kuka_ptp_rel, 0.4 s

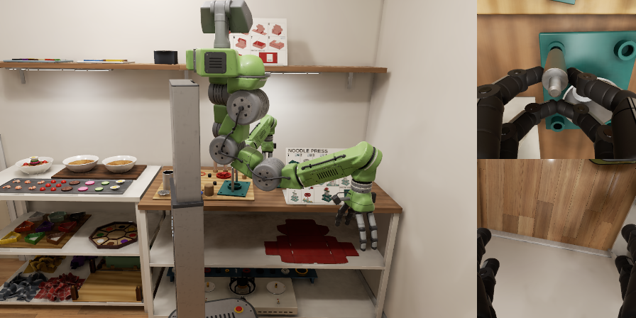R joints 37 -26 79 62 114 155 -14, 379 -423 987, 0 0 -100, 0 100 0, 126, tips 18 -74 147, 18 74 147, -18 74 147, -18 -74 147. L joints 43 6 21 90 112 157 -36, 383 481 912, 0 0 -100, 26 97 0, 17, tips 18 15 147, 18 -18 147, -18 -4 142, -18 6 143. Torso joints 776. Base. Camera -201 -1240 1522, 22 93 -30, 97 -23 1

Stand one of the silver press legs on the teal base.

L: PTP_REL {A1 -0.10, A2 0.66, A3 -1.25, A4 0.06, A5 1.27, A6 -1.44, A7 0.89}
L: GRIP(2.2)
